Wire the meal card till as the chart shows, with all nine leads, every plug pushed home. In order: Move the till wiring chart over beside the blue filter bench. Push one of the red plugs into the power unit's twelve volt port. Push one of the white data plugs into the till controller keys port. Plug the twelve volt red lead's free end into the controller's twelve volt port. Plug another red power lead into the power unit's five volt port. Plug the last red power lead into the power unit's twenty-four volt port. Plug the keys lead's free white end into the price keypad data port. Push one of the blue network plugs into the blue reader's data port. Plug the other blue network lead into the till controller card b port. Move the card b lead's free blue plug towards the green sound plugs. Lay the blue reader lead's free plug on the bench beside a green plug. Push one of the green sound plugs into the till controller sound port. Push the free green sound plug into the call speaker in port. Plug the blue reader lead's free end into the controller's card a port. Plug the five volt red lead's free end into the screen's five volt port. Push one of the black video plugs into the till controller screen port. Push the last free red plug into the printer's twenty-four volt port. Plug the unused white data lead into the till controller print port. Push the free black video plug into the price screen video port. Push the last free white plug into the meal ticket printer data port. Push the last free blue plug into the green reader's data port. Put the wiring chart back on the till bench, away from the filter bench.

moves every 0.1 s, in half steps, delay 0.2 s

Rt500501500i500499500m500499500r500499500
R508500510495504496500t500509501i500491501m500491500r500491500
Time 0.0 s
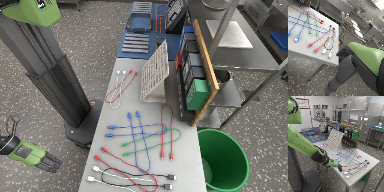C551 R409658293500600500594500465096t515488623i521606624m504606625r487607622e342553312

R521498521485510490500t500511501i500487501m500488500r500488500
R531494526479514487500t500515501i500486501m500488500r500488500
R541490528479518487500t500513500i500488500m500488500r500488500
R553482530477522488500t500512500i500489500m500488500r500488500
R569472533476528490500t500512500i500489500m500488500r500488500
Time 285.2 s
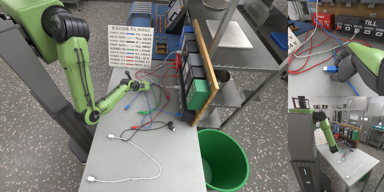C551 R507695426495585552599500510014t515526624i515567625m506544574r490541566e445641337

Ri500495500
Rt500504500i500495500
Rt499504500i499499500
Rt499504500
Rt500502499i501494498
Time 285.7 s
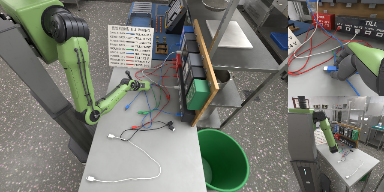C551 R508695426495585552599499510007t516531624i516562626m506544574r490541566e446641337

Rt501507498i502488497m500500498r500500498
R495506498t501515495i503480494m500500497r500500497
R492498496t502524491i504473489m500500497
R492486496t502525490i504474488m500500497r500500497
R495472498i504474488m500500497r500500497
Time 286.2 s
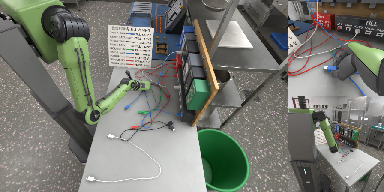C551 R508695426495585552599500510003t515533624i516559625m506544572r490541563e446641337

R497462499t503526490m500500497
R500460500500500500500m500500497r500500497
R500472500m500500497
R498488501500500500500
Rt504526489m500500497r500501498
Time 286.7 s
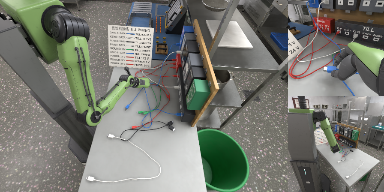C551 R507686426495586552600500510003t514533624i517557625m506544567r490541559e448639334

hold
R500500500m501500497
R506500481m500501498r500501499
R510502453
R512504440498498501500
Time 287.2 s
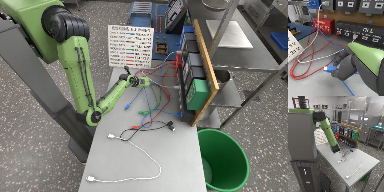C551 R507686424495586552600500510003t514533624i517558625m507545563r490542557e450637332

R512506440497496503500
R511508451499496503500
R511512460499496503500
R507514467499496503500
R507516472498496501500
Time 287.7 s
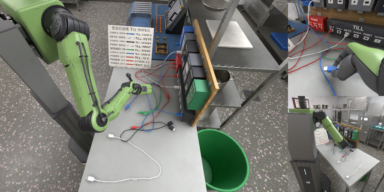C551 R510688410492586550599502513003t514533624i517558625m506545563r490542556e461622318

R505520479
R503520486500498500500
R501520491
R500518496
R499514498
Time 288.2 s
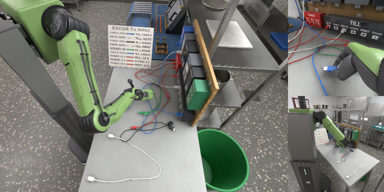C551 R511693405490586550599503515003t514533624i517558625m506545563r490542556e463619317

R500512500500500500500
hold
R500504500
hold
hold
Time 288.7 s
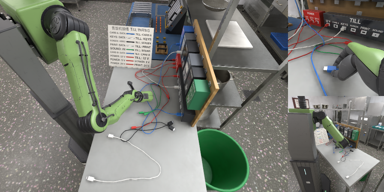C551 R511695404490586550599502515003t514534624i517558625m506545563r490542556e460621318

R500500500500500500500
hold
hold
hold
Rt502519493i502480491r500501500
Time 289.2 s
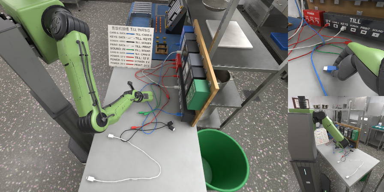C551 R511695404490586550599502515003t514533624i517558625m506545563r490542556e460621318

Rt501507499i501493498r500501500
Rt500499500i501501500r500499500
Rt500498500i501502500r500499500
Rt500497500i500503500
Rt500496500i500503500
Rt500492500i499508500m500498503r500499504
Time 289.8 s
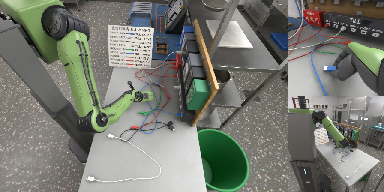C551 R511695404490586550599502515006t514531624i517561626m506545563r490542556e460621318

Rt500492500i498506500m500499506r500498506
Rt500493500r500498507
Rt500498500i498502500m500500506r500499506
Rt501502500i499502500m500500505
Ri499503500m500500505
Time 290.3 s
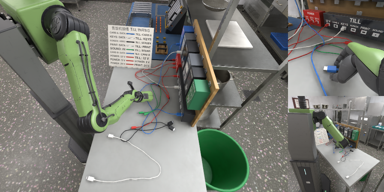C551 R511695404490586550599502515017t515523624i516567625m506544568r490540562e460621318

Rt500502500m500500502
Rm500500502
Ri499502500
R500500500
R502496499
R501488497
R499474498499500503500
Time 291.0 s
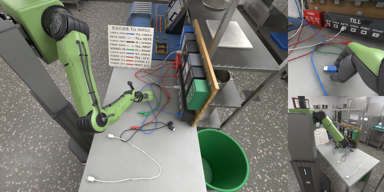C551 R511695404490586550599502515016t515525624i515569625m506543574r490540566e461621318

R498462501497500503500t500499500
R492464501491508504500
R484474502484518504500
R479486501480522503500
R479496501480520503500
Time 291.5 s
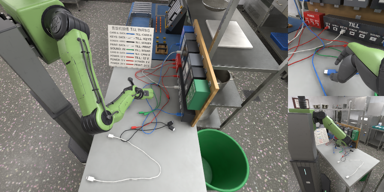C551 R511689404489588547599505513017t515524624i515570625m506543574r490540566e466615315

R487500500488512502500
hold
R500502500
hold
hold
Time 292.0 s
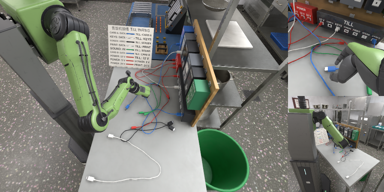C551 R508687404493593537600508498017t515524624i515570625m506543574r490540566e460622319

R500492500e498494501
R500478500e498478501
R500462500e500464500
R500450500e506454498
R500446500e507450497
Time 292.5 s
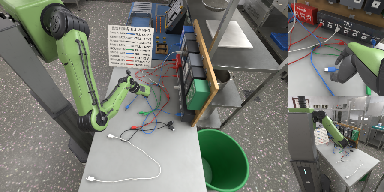C551 R507685404493593537600508498017t515524624i515570625m506543574r490540566e460620319

R500450500e504454499
R500456500e500458500
R500456500e500460500
R500458500e498460501
R500460500e494462502
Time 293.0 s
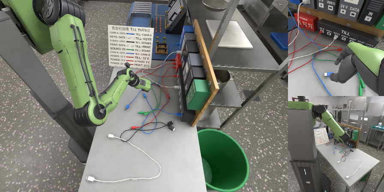C551 R508670404493593537600508498017t515524624i515570625m506543574r490540566e461605318

R500468500e489468506
R500482500e491482505
hold
R500500500
hold
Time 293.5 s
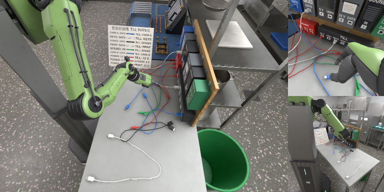C551 R507662404493593537600508498017t515524624i515570625m506543574r490540566e460597319

hold
hold
B499500504
B498500515
B495500529
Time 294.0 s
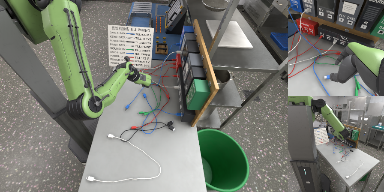C551 R507662404493593537600508499017t515524624i515570625m506543574r490540566e460597319

R499500503 B493500543
B491500554
B490499562
B489499568
B489499571
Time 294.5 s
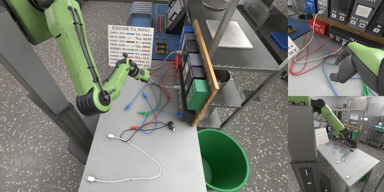C551 R503662418487593535599508514017t515524624i515570625m506543574r490540566e470598328

R500500502 B489499570
B489499567
B490499561
B492499552
R500498498 B494500541
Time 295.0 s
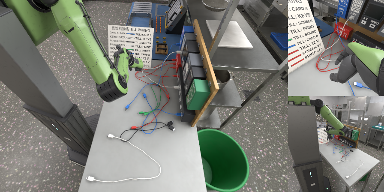C551 R490662440479593531592508539017t515524624i515570625m506543574r490540566e481598344

B496500528
B498500515
R500500498 B500500508
B501500511
B500500514
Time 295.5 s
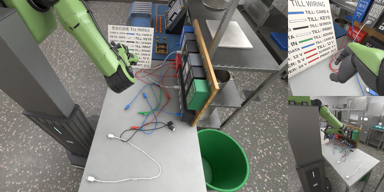C551 R482662448475593528587508549017t515524624i515570625m506543574r490540566e485598351

hold
hold
hold
R503512474490508500500 B500500500
R508528449480516500500
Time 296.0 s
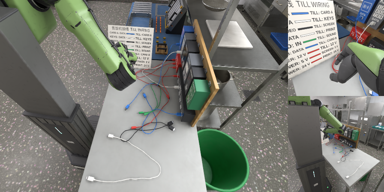C551 R481662450474593527585508551017t515524624i515570625m506543574r490540566e486597353

R510536431472524498500
R510538418466530497500
R509536414462534496500
R507534414462534496500
R507530416462534496500
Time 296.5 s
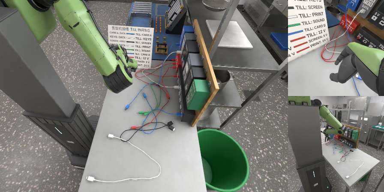C551 R483669436479597513593516534017t515524624i515570625m506543574r490540566e482598350

R509528416462534494500
R511526416462534494500
R511524415460532494500
R511520416461532492500
R508518418461532492500
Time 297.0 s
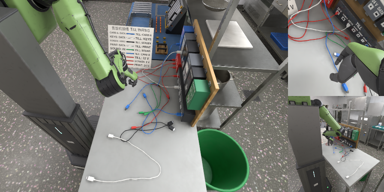C551 R486678408482597481598517492017t515524624i515570625m506543574r490540566e473604349

R507518424463530492500
R508520432465528493500
R506526448468524496500
R503530466476518499500
R501518484485510501500
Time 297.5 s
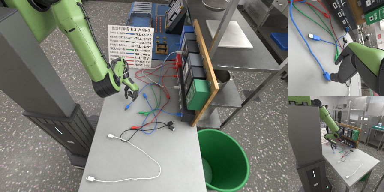C551 R488684387479586454592501461017t515524624i515570625m506543574r490540566e469609353

hold
hold
hold
R502484500503496496500
R502474500505494495500
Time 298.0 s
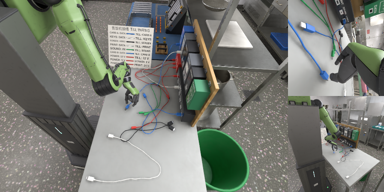C551 R488687383476582448589498455017t515524624i515570625m506543574r490540566e468611356

R500494500502500498500
R500520500496504501500
R500520502495504503500
hold
hold
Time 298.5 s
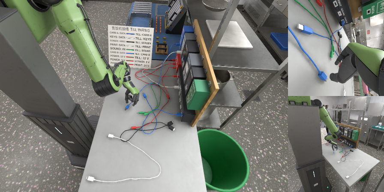C551 R488687383476582448589498455017t515524624i515570625m506543574r490540566e468611356

hold
R491512502498504502500
R484524507495510503500
R484528507497508504500
R489528506501504504500
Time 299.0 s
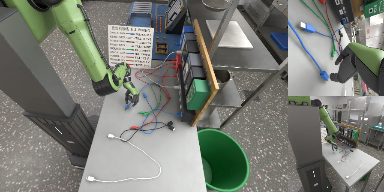C551 R487688383475581448589498454017t515524624i515570625m506543574r490540566e467612357

R491524502
R494518501502500502500t500503500i500496500
R496514501502500502500t500504500
R497510504i500496500
Rt500503500i500495500
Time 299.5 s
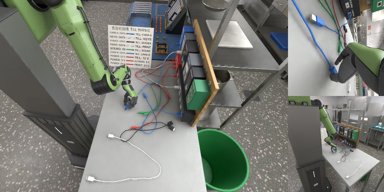C551 R484695385469580449587501450015t515525624i515568625m506543574r490540566e464616361

Rt500503500
R500504500i501494500
Rt500503500i501493499
Rt500503500i501493499
Rt500503500i501492499
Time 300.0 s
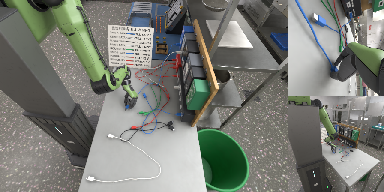C551 R484695385469580449586501450009t515530624i515565626m506543574r490540566e464616361

Rt500503500
R496500501t500503500i501492499
R496496499t500503500i501492499
R496484497500500498500t500501499i500497499
R496470499498498498500t501512496i502488496m500500498r500501499
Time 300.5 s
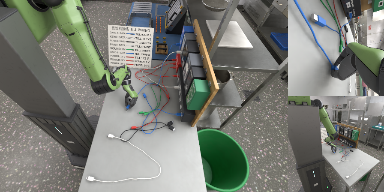C551 R484695385469580449587501450003t515533624i516560626m506543574r490540566e464616360

R496462499503498495500t502522491i504479491m500500497r500500497
R498458500508496491500t503526489i505475488m500500497
R498470498507496493500m500500497r500500497
R498488500i504475488m500500497r500500497
Rt503525490m500500497
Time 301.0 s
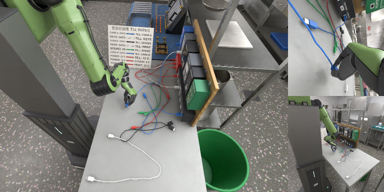C551 R484687385474583451588499452001t515535623i517558625m506544572r490540563e465612356

Rm500500497r500500497
hold
Rm500500497r500501497
R500500500500500500500
R500502500m500500497
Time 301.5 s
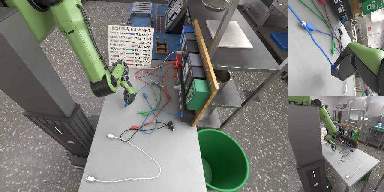C551 R484686385475584452588499452001t515535623i516558625m506544567r490540559e466611354

Rm500500497r500501499
hold
hold
R500516500500502500500m500501499r500501499
R500530498502502502500
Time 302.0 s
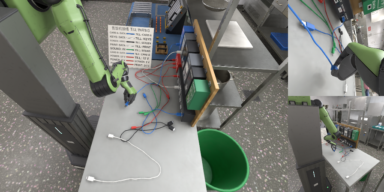C551 R484686385475584452588499452001t515535623i516558625m506544563r490542556e466611354

R500532500502502502500
R500528500502502502500
R500522500
R500514500
R500510500
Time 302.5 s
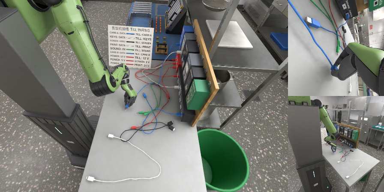C551 R484693384472584453587501450001t515535623i516558625m507545562r490543556e464613357

R500506500500500500500t503519493i504481492
Rt501507498i501493498
Rt500499500i499501500
Rt500498500i498502500
Rt500497500i499503500
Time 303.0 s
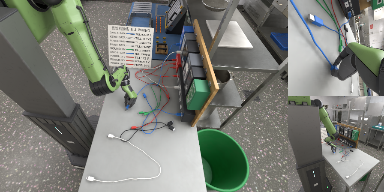C551 R484695384471584453587502450002t515535624i518558626m507545562r490543556e464614358

Rt500496500i499504500
Rt500491500i499510499m500499505r500498504
Rt500493500i499511499m500499504r500497506
Ri500506500m500499508r500498508
Rm500499506
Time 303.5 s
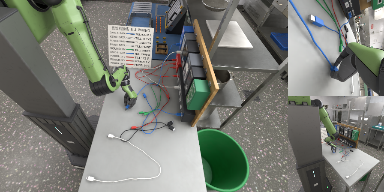C551 R484695385472584454587502450011t515529624i515564625m507545563r490542556e464614358

R500498500i500499501m500500506r500500504
R498490500t500500501m500500502
R500482500i500499500m500500502
R503480496498498498500r500500501
R507480493498498498500
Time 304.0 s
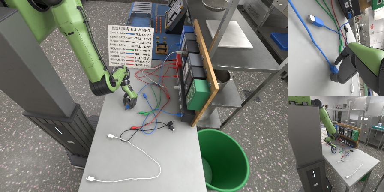C551 R484694384472584453587502450018t515524624i515570626m507543573r490540565e464614357

R517486485499496496500
R522494480497496495500
R515498487
hold
R502500500
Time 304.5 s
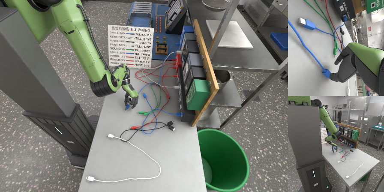C551 R487690381476584451588498453017t515524625i515570626m507543574r490540566e467611354

hold
hold
R500504502
R502508502
R502510502502500500500
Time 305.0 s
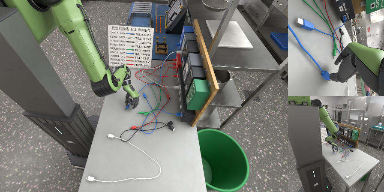C551 R488690381476584451588497453017t515524625i515570626m507543574r490540566e467611355

R500510502
R496508499
R494504499500502502500t505498500
R494502499
R494502501t508496501
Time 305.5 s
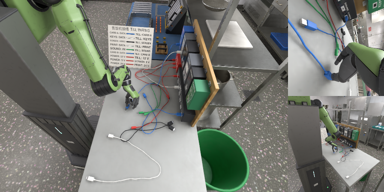C551 R487692382475584452588499452014t510527624i515570626m507543574r490540566e466612356

R493502503502502500500t508498501
R493500503t508500501
R491500502
R491500504500502502500
R491498504t502502500
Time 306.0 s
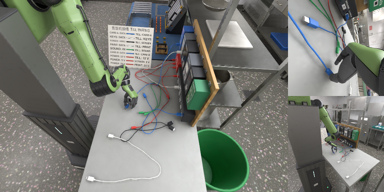C551 R485692383474584453587500451019t516522625i515570626m507543574r490540566e465612355

R493496505t499502500
R491492506t497501500
R490486510502500500500t496501500
R491478516
R492474519502498500500
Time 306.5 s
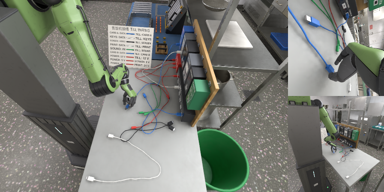C551 R483691384472584453587501451017t518524625i515570626m507543574r490540566e464613356

R495484513
hold
R500500502
hold
hold
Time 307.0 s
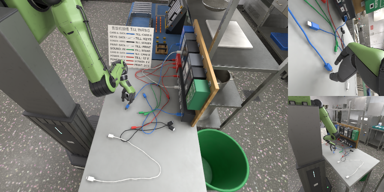C551 R481687388473584454587502451017t515525625i515570626m507543574r490540566e464613356

hold
R518506481499498496500
R537512467497496493500
R535516470
R520518484
R510516492
R504512499
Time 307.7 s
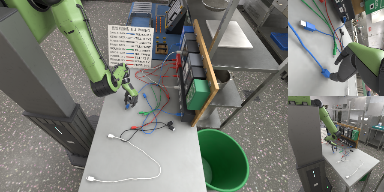C551 R487690382476585452588499453017t515525625i515570626m507543574r490540566e467611354

R498506502
R493504503t504499500
R493502503502502500500
R493502503t506497500
R493502503500500502500t507497500
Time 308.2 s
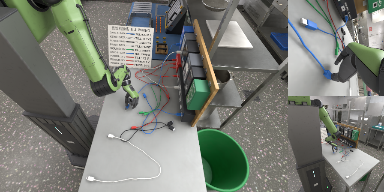C551 R487692382475584453588499453015t511527624i515570626m507543574r490540566e466612355

R493502503500500502500t508499500
R495500503t506501500
hold
hold
R502500500
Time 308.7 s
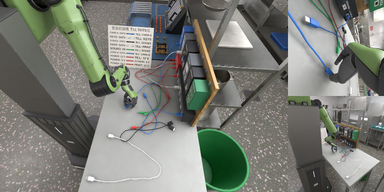C551 R485692383474584453588501452018t517523624i515570626m507543574r490540566e465612355

Rt501502501
R498502500
R496504499500502500500
R494504499t501502500
R494504499500500502500t500502500
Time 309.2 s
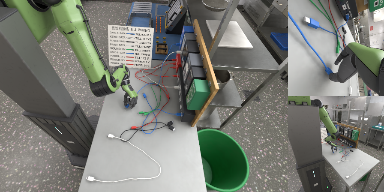C551 R485692383473584453588501452018t517523625i515570626m507543574r490540566e465612355

R496506499502500502500t500502499
R496506501t499502499
R493504503t499501499
R493504505500502502500t499500500
R493506505t499499500
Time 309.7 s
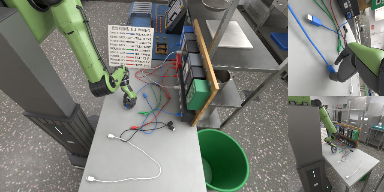C551 R483694384472584454587502451016t516526624i515570626m507543574r490540566e464613356

R493508507502502502500
R492508509t499499500
R494506509
R494504507
R497504505
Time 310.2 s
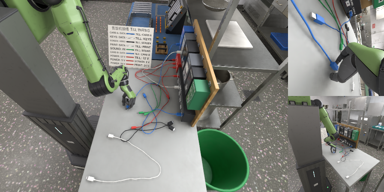C551 R481695385470584455587504450017t515525624i514571626m507543574r490540566e462614357

Ri501496499
hold
R498502502i502495499
R500494500
R502482498498498498500i501497500
